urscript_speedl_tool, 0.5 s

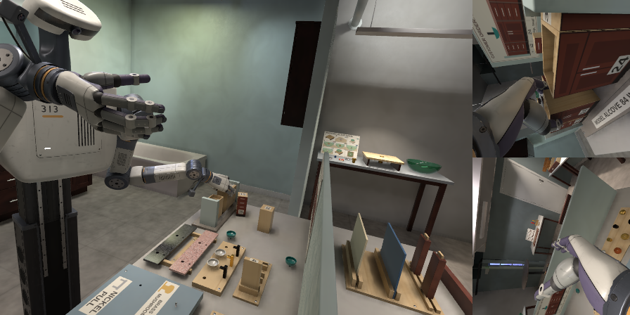R -147 14 439, 88 -12 46, 46 43 -78, 96, tips 15 -12 123, 21 106 124, 4 106 125, -13 107 122, -28 104 102. L -4 471 1172, 27 61 74, -94 0 35, 49, tips 15 -14 124, 23 -79 125, 6 -79 125, -10 -43 56, -22 -42 51. Base. Camera 579, 3 24 97, 99 -11 0

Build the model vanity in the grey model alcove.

speedl(in_tool([0.000, 0.000, 0.000, 0.00, 0.00, 0.00]), a=5) # right
rq_move(0) # right
set_thumb([0.000, 0.000, 0.000]) # right
set_index([0.000, 0.000, 0.000]) # right
set_middle([0.000, 0.000, 0.000]) # right
set_ring([0.000, 0.000, 0.000]) # right
set_little([0.000, 0.000, 0.000]) # right
speedl(in_tool([0.001, 0.001, 0.001, 0.00, 0.00, 0.00]), a=5) # left
rq_move(103) # left
set_thumb([-0.001, 0.066, 0.013]) # left
set_index([0.003, -0.037, 0.005]) # left
set_middle([0.001, -0.037, 0.008]) # left
set_ring([0.000, 0.000, 0.000]) # left
set_little([0.000, 0.000, 0.000]) # left
set_base([0.000, 0.000, 0.000])
